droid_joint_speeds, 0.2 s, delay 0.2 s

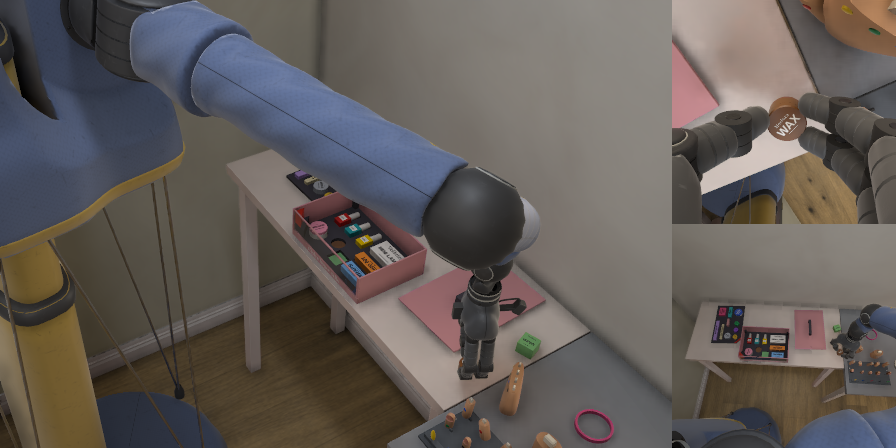R joints 79 82 -119 107 -52 -13 -122, 475 -638 68, 0 0 -100, -60 -80 0, 23, tips 0 -23 176, 15 20 178, -15 23 178. Torso joints 928. Camera -453 -1245 1325, 51 56 -65, 76 -65 4

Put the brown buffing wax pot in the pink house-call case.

[0.30, -0.20, -0.14, 0.36, -0.22, -0.09, 0.42, 0.96, 0.000, 0.000, 0.000, 0.000, 0.000, 0.000, 0.000, 0.000, 0.000, -0.003]
